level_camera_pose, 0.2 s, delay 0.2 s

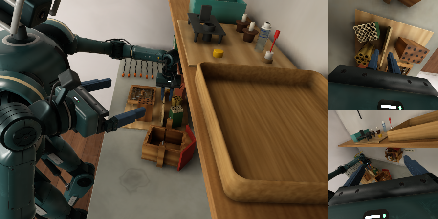R -57 317 456, 71 13 69, 69 7 -72, 110. L 84 683 1013, 0 100 1, -100 0 2, 26. Base. Camera 822, 6 60 80, 99 -11 0
R486579364571513569569507428110 L521671503500600501400500502026 B500500500

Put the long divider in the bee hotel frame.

L519678503499600500400499502026
